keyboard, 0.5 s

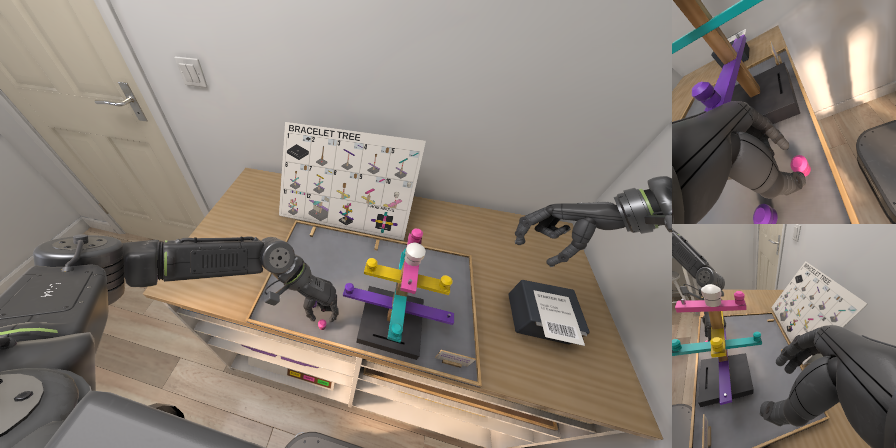R 343 376 285, -41 87 -28, -57 0 82, 41, tips 12 12 104, 20 66 105, 6 66 105, -8 34 55, -18 33 50. L -33 627 273, -1 97 -26, -100 0 4, 18, tips 13 -18 104, 13 -61 105, 5 -37 62, -8 -34 55, -18 -33 50. Base. Camera 674, 0 74 67, 100 0 0

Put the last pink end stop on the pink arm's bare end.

R> x1 L> a1 f9 s3 x1
